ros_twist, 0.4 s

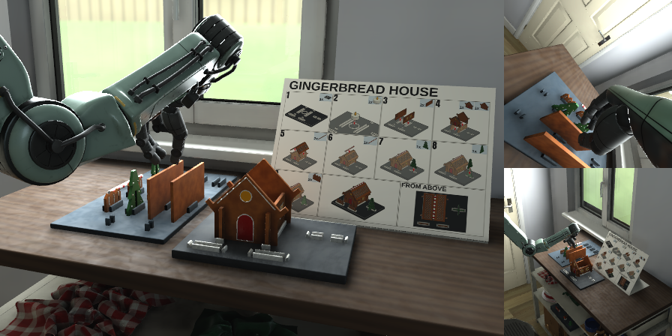R 643 -82 124, 34 3 -94, 4 100 4, 16, tips 20 39 149, 30 74 150, 8 73 149, -13 48 79. Base. Camera -195 -501 351, 93 27 -26, 28 -96 2

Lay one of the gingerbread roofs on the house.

twist: {linear: {x: -0.003, y: 0.015, z: -0.008}, angular: {x: 0.01, y: 0.00, z: 0.13}}
gripper: {position: 0.016}
thumb: {thumb_x: 0.000, thumb_y: 0.000, thumb_z: 0.000}
index: {index_x: 0.000, index_y: 0.000, index_z: 0.000}
middle: {middle_x: 0.000, middle_y: 0.000, middle_z: 0.000}
ring: {ring_x: 0.000, ring_y: 0.000, ring_z: 0.000}
cmd_vel: {linear: {x: 0.000, y: 0.000}, angular: {z: 0.000}}
